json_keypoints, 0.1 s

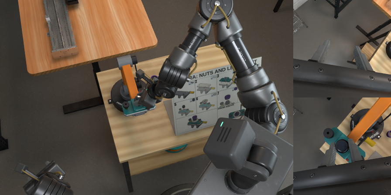R 493 -144 272, 51 15 -85, 29 -96 0, 30. L 547 293 357, 64 -7 -77, -10 -99 0, 60. Base. Camera 125 286 1308, 29 -39 -87, -79 -61 0
{"right": {"points": [431.8, -162.7, 373.7, 486.1, -120.3, 272.2, 500.5, -168.6, 272.3]}, "left": {"points": [470.5, 300.6, 449.2, 543.0, 252.9, 357.2, 551.2, 332.2, 357.2]}, "base": [0.0, 0.0, 0.000]}

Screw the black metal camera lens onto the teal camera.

{"right": {"points": [432.4, -163.2, 370.7, 490.7, -135.2, 269.0, 496.5, -154.7, 269.1]}, "left": {"points": [470.8, 300.3, 449.0, 543.2, 252.7, 357.0, 551.5, 332.0, 356.9]}}
